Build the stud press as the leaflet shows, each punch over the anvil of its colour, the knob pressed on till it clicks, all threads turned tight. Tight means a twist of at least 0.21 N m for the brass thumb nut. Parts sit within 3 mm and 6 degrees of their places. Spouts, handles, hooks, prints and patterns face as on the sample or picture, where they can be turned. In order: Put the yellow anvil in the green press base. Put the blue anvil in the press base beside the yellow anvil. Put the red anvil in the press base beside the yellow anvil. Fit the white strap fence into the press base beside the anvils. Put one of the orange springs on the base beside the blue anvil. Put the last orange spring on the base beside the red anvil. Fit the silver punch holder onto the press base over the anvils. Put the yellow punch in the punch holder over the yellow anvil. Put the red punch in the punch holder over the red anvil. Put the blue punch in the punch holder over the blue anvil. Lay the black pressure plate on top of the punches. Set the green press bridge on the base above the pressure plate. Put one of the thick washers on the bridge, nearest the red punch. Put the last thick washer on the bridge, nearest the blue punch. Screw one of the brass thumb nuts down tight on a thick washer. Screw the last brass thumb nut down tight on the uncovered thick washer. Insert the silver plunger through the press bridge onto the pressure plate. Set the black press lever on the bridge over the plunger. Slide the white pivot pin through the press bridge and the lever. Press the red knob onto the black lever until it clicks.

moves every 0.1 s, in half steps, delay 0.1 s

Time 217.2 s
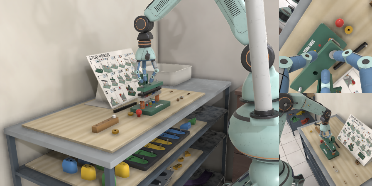C515 R510569574502600498409502541035t500475647i522512646m477513647e576456543

R584512550498506499500
R581524557498506499500
R575532559500506500500
R570538561503506499500
R566542563503506499500
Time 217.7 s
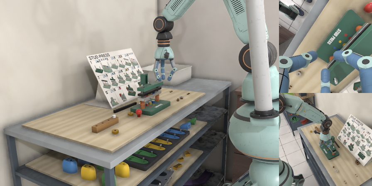C515 R534575590501600497411502546034t500475647i522512646m478512647e583454547

R564544564503508499500
R561548565503508499500
R558550566503506499500
R555552569503506499500
R548554569503508499500
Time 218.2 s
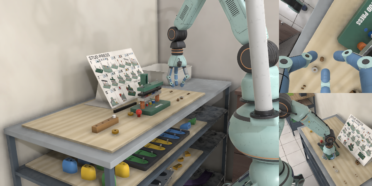C515 R551588607500600498414501551034t500475647i522512646m478512647e581459559

R539556569503506499500
R527554570503504499500
R512546560503504499500
R496532543
R490518524
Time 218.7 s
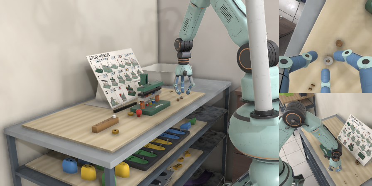C515 R557601624501600499417501555034t500475647i522512646m478512647e578470575

R493506510
hold
hold
R500500500
R500506500
